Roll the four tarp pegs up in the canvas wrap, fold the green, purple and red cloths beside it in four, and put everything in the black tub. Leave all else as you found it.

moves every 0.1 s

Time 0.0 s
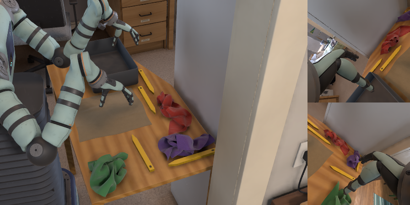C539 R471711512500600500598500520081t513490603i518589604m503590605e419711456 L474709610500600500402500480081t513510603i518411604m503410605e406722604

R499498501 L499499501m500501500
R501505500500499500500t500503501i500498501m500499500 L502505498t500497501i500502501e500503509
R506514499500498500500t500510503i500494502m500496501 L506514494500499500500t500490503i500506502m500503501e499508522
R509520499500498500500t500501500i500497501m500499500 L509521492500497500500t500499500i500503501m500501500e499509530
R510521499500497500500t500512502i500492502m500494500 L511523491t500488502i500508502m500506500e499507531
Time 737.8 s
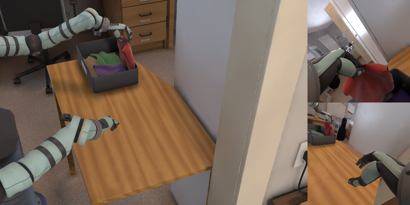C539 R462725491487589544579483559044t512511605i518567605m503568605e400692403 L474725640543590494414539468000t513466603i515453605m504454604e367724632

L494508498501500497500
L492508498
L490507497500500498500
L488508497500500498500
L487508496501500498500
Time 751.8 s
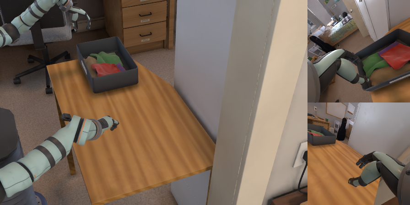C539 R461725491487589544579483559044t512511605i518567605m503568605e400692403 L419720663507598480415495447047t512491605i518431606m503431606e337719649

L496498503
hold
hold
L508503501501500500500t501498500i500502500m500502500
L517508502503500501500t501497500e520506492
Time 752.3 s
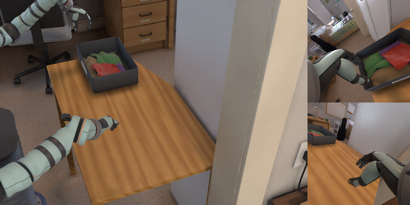C539 R461724491487589544579483559044t512511605i518567605m503568605e400692403 L420721665507598481416495447048t513491605i518431606m503431606e337719649

L521511502504500501500t501490499i499506499m500504499
L520512502504500500500t500497500i500504500m500505500
L518513501503500500500t500496500i500505500m500505500
L517513501503500500500t500496500i500503500m500502500
L517513501503501500500t500489498i500507499m500503499
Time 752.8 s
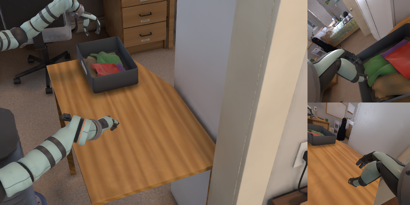C539 R462725491487589544579483559044t512511605i518567605m503568605e400692403 L432728667505599487415497447034t513483605i518438605m503436605e347722645

L516515500504501500500t500497500i500505500m500505500
L515516500504500500500t500497500i500505500
L515516500503500500500t500499500i500503500m500504500
L515517499502500499500t500501500i500501500m500501500
L514519498502500499500t500495499i500503499m500502499
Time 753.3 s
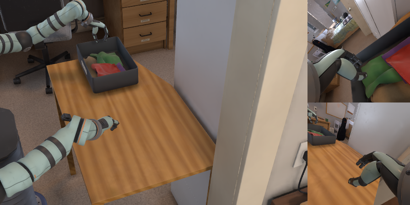C539 R462725491487589544579483559044t512511605i518567605m503568605e400692403 L441739667505600492415500447024t513479604i518443605m503442605e353724641

L514521499502500500500t499500500i500502500m500502500
L515523499502500500500t500497500i500503500m500505500
L514523498502500500500t500498501
L511523497502500500500i500502500m500504500
L508521498502500500500t500501500i500500501m501500500
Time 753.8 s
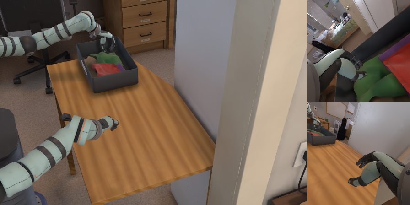C539 R462725491487589544579483559044t512511605i518567605m503568605e400692403 L448752666504600495415501447016t513476605i518447605m503447605e358727637

L505518498502500500500t500494498i500504499m500502499
L502515498t500498500i500501500m500501500
L499513499t500495499i500503499m500502500
L498512500t501490497i499506498m500503499
L499511499t500501500i500499500m500500501
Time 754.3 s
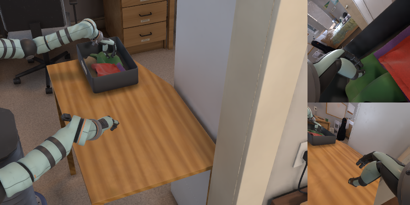C539 R462725491487589544579483559044t512511605i518567605m503568605e400692403 L450761666504600496415501447005t513468602i517452604m503449604e358730635

L499510499t499504501i500497501
L499509499m500498501
L499506499
L499503500t500501501
hold
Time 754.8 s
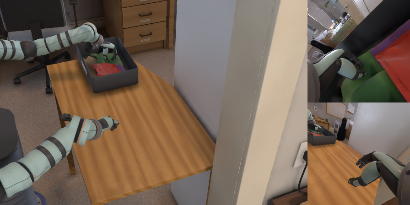C539 R462725491487589544579483559044t512511605i518567605m503568605e400692403 L450765665504600496415501447013t512474604i518448605m503448605e358732634

L500499500
L501498500
L501498501
L502498501
L503499501
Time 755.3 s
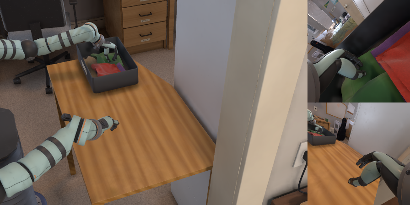C539 R462725491487589544579483559044t512511605i518567605m503568605e400692403 L451765666504600496415501447013t512474605i518448605m503448605e359731633

L503499501
L503498502
L504498502
L504498502
hold
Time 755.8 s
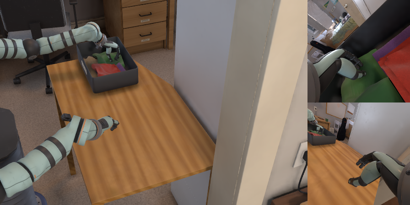C539 R462725491487589544579483559044t512511605i518567605m503568605e400692403 L454765667504600496415501447013t512474605i518448605m503448605e362729632

hold
hold
hold
L499496500
L499493500i500499500
L498491499
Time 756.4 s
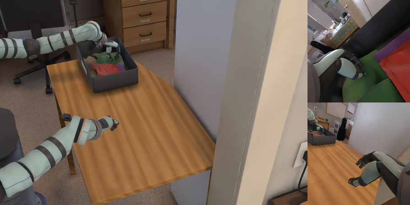C539 R462725491487589544579483559044t512511605i518567605m503568605e400692403 L454763667504600496415501447014t512474605i518448605m503448605e363728632

L498489499t500501500m500499500
L497487500
L497485500t500502500i500498500m500498500
L496483499
L495480499t500502500i500498500m500498500
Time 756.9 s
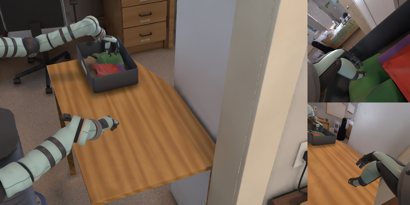C539 R462725491487589544579483559044t512511605i518567605m503568605e400692403 L453756666504600496415501447017t512476605i518446605m503446605e362727634

L493477499t500502500i500498500m500498500
L491475498
L489474499t501503500i500498500m500498500
L489474499i500498500
L488475499498500500500t500504500i500496500m500496500
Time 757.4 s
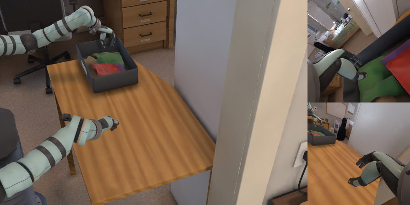C539 R462725491487589544579483559044t512511605i518567605m503568605e400692403 L449744666504600497415501447023t513479605i518443605m503443605e359725637

L486475499497500499500t500502500i500498500m500498500
L484475499496500499500t500504500i500496500m500496500
L482475500496500500500t500502500i500498500m500498500
L480476499496500500500t500505500i500495500m500495500
L479477499496500500500t500502500i500499500m500498500
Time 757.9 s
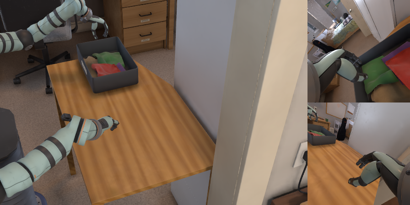C539 R462725491487589544579483559044t512511605i518567605m503568605e400692403 L439730665505599489415499447034t513484605i518437605m503437606e355722641

L479479499496500500500t500505500i500495500m500495500
L479482499496499500500t500502500i500499500m500499500
L479484499497499500500t500505500i500495500m500495500
L479486498497500500500t500502500i500498500m500499500
L478488498t500506500i500494500m500494500
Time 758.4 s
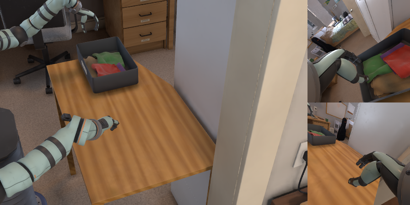C539 R462725491487589544579483559044t512511605i518567605m503568605e400692403 L428722664506598484416496447043t512488605i518433605m503433606e347720645

L478488498498500500500t500502500i500498500m500498500
L477489499498500500500t500506500i500494500m500494500
L476491499498500499500t500502500i500498500m500498500
L476493498498500500500t500506500i500495500m500494500e483501505
L478494498498500500500i500496500e485501504
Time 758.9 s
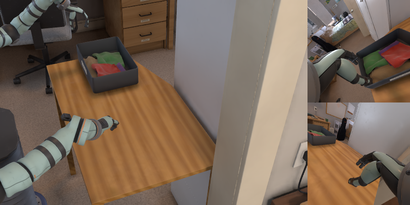C539 R461725491487589544579483559044t512511605i518567605m503568605e400692403 L415717663507598481416495446056t512495605i518427605m503426606e337719649

L486496499e491500502
hold
hold
L499499499
hold
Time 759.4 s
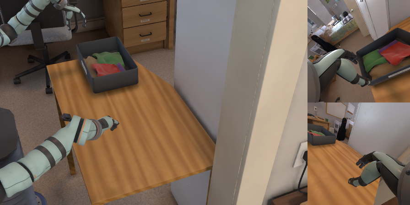C539 R462725491487589544579483559044t512511605i518567605m503568605e400692403 L413717663507598480416495447060t512497605i518424605m503424606e334720650

hold
hold
hold
hold
hold
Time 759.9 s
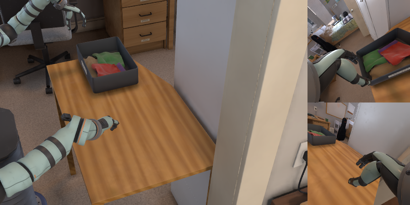C539 R461725491487589544579483559044t512511605i518567605m503568605e400692403 L413717663507598480416495447060t512497605i518424605m503424606e334720650

done
